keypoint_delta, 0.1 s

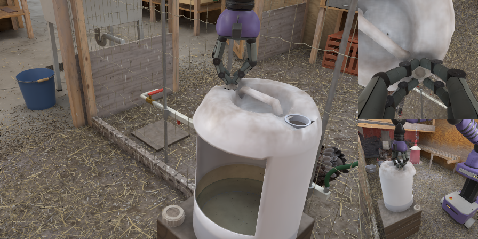R 125 287 726, 0 100 0, -99 0 17, 0, tips 18 -5 147, 18 10 148, -18 16 147, -18 -7 147. Camera 1057, 0 49 87, 100 0 0

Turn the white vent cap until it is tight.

R501501500t500519489i500468480m500469484r500529481
